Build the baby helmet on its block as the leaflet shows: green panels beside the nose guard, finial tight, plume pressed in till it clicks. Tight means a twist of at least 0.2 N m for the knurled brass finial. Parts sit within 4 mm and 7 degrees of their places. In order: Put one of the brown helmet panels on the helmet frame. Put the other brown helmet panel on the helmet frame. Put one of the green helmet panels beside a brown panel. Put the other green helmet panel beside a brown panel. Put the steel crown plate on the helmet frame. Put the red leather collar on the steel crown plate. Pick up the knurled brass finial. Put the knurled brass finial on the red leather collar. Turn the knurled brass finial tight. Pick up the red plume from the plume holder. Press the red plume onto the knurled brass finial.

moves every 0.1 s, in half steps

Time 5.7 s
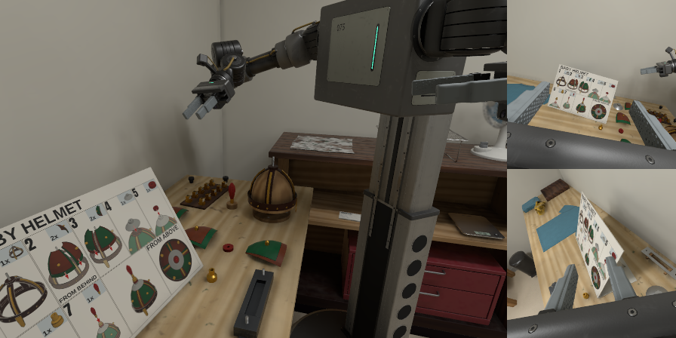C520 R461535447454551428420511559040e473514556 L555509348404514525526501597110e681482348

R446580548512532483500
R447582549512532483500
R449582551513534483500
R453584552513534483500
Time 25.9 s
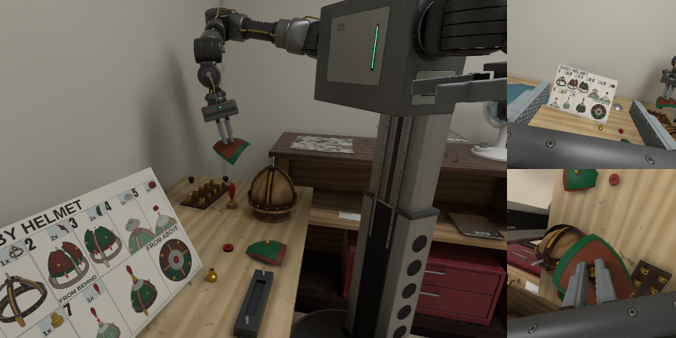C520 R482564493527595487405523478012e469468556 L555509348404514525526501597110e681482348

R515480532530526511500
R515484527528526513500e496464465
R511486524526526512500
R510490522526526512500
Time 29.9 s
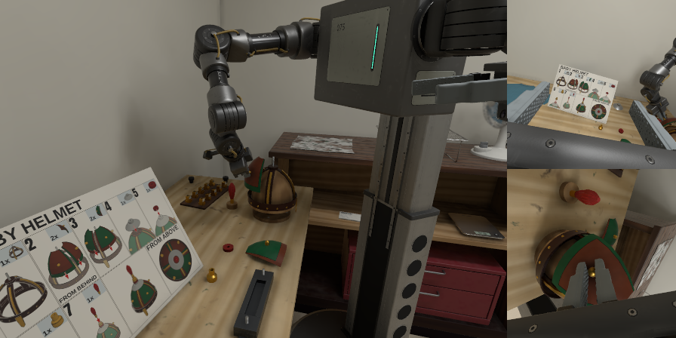C520 R498591492527571565480438576012e471492484 L555509348404514525526501597110e681482348

R528536490
R516530496
R511524499
R506520500
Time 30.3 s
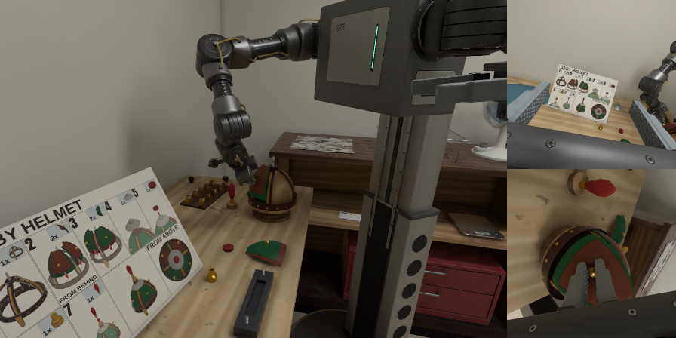C520 R501597491528571564480439577012e472498482 L555509348404514525526501597110e681482348

R502516501
R499514502e504506493
R499514502
R500514500
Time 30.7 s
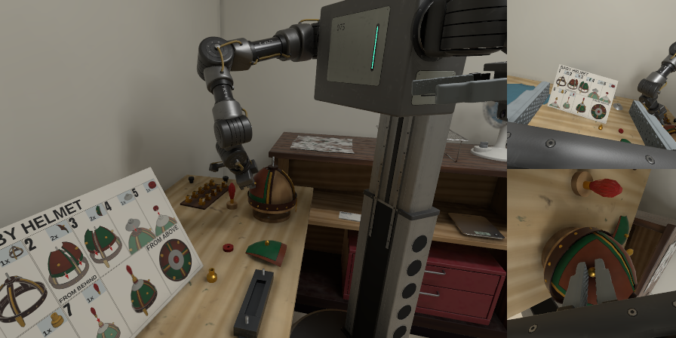C520 R501600491527571564479439577012e473500481 L555509348404514525526501597110e681482348

R500512500
hold
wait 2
R500500500500500500517
hold
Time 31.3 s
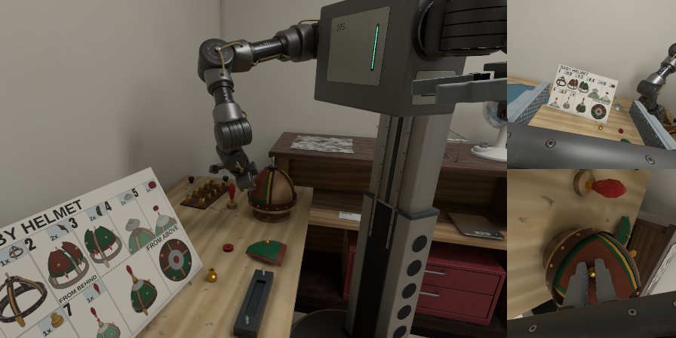C520 R501602491527572564479439577012e474502481 L555509348404514525526501597110e681482348

hold
hold
hold
hold
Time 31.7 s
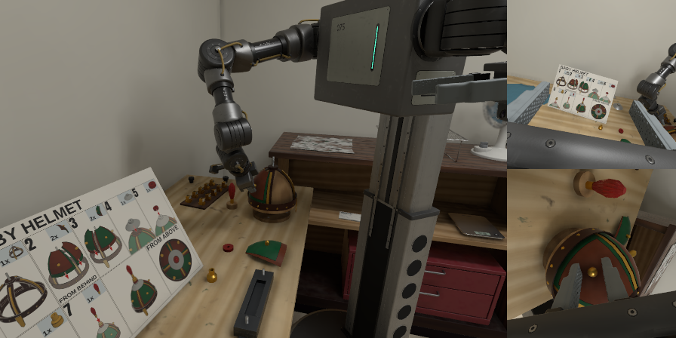C520 R501602491527571564479439577029e474502481 L555509348404514525526501597110e681482348

R499494498
R495484488
R491472481
R489466474
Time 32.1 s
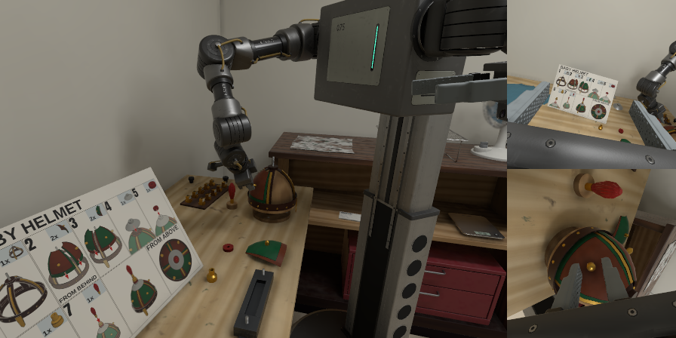C520 R500598488527571564480439577029e474499480 L555509348404514525526501597110e681482348

R491470476
hold
hold
R499500502
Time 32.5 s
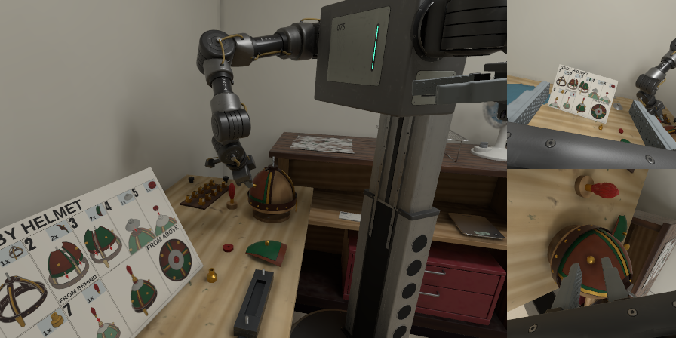C520 R499595485527572564479439577029e474496478 L555509348404514525526501597110e681482348

hold
R500496500
R500480500
R500462500
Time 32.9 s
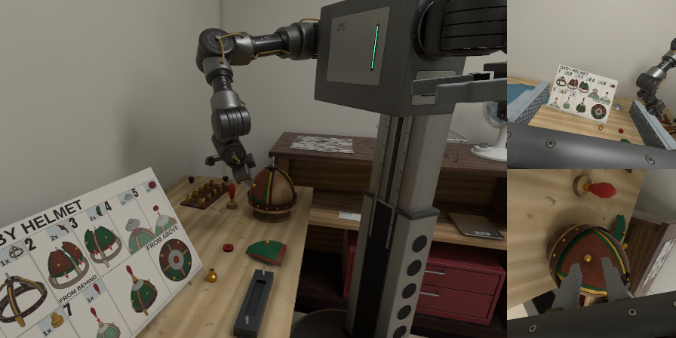C520 R499592486527571564480439577029e474495478 L555509348404514525526501597110e681482348

R500442500e491446508
R500428500e496422499
R499416502e496416505
R500406500e497412511
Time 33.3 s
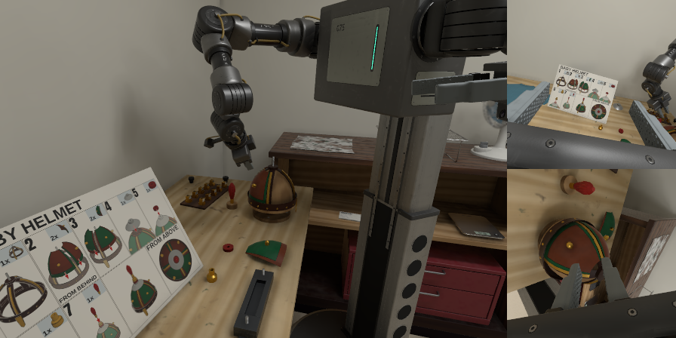C520 R499577486527572564479439577029e472481480 L555509348404514525526501597110e681482348

R502406501
R500410500e508418509
R499418502e513418506
R500426500e515424505
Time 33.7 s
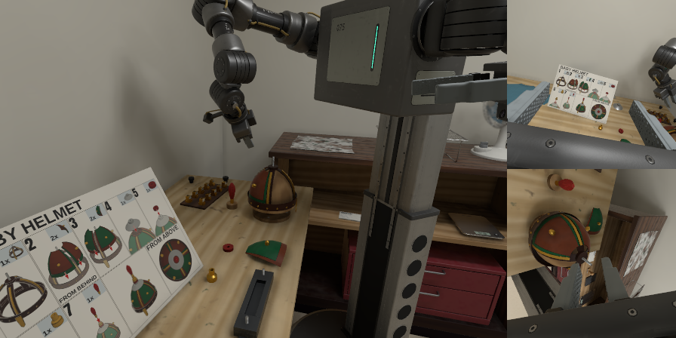C520 R499559486527572564480439577029e473464482 L555509348404514525526501597110e681482348

R502434501e511440512
R502446501e509454511
R499468502
hold
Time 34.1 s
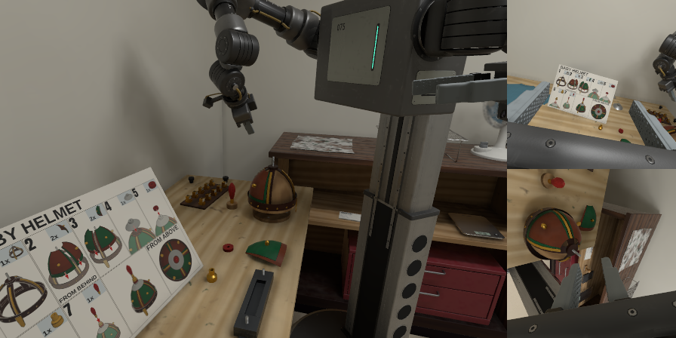C520 R499550486527572564480439577029e475454484 L555509348404514525526501597110e681482348

hold
R500500500
hold
B500500498
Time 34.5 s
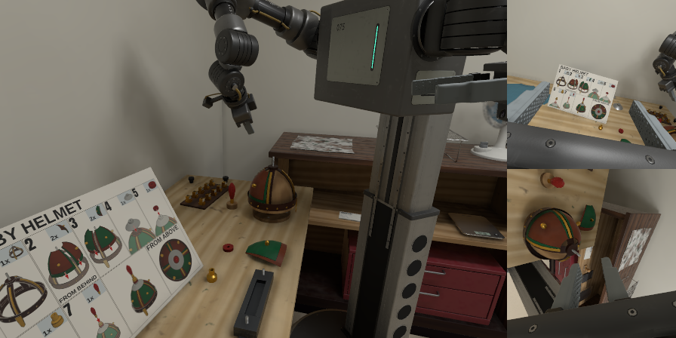C520 R499550485528571564479439577029e475454484 L555509348404514525526501597110e681482348

B500500492
B500500483
B500500474
B500500465
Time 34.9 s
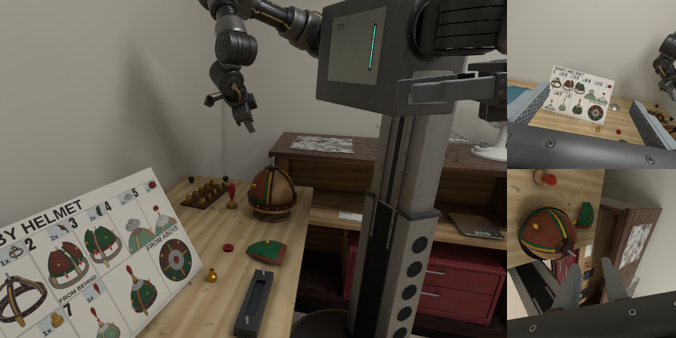C520 R500550491531571563484439578029e476454490 L548509350406514531531501595110e676482344

L497500503 B500500457
B500500449
R501500502 B500500442
L498498501 B500500437
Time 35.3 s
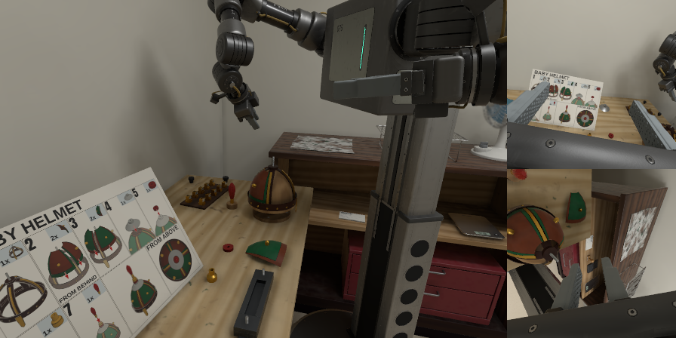C520 R505550506541571557496439579029e480454507 L530510359412514545546501589110e657482334

R499500502500502500500 B500500431
R499500502 B500500426
L499500502 B500500422
R501500502 B500500418
